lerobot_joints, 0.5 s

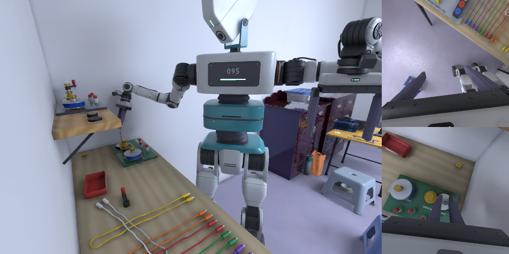R joints -51 25 97 87 69 -93 135, -24 -724 156, 36 -19 -91, -48 -88 0, 20. L joints 99 72 -79 123 -76 105 -127, 349 311 319, 0 0 -100, 0 -100 0, 128. Torso joints 389. Base. Camera 935 51 515, -91 -27 -32, -28 96 -3
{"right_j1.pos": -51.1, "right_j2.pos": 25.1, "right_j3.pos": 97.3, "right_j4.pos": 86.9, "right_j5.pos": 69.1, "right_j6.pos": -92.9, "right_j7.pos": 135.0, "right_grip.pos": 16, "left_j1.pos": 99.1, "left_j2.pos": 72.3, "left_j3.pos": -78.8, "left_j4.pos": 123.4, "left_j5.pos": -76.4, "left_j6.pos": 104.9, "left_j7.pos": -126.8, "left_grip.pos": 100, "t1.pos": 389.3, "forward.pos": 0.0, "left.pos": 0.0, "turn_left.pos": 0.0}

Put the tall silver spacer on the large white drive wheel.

{"right_j1.pos": -50.5, "right_j2.pos": 24.6, "right_j3.pos": 96.6, "right_j4.pos": 86.6, "right_j5.pos": 68.7, "right_j6.pos": -92.1, "right_j7.pos": 134.3, "right_grip.pos": 9, "left_j1.pos": 99.1, "left_j2.pos": 72.3, "left_j3.pos": -78.8, "left_j4.pos": 123.4, "left_j5.pos": -76.4, "left_j6.pos": 104.9, "left_j7.pos": -126.8, "left_grip.pos": 100, "t1.pos": 389.4, "forward.pos": 0.0, "left.pos": 0.0, "turn_left.pos": 0.0}
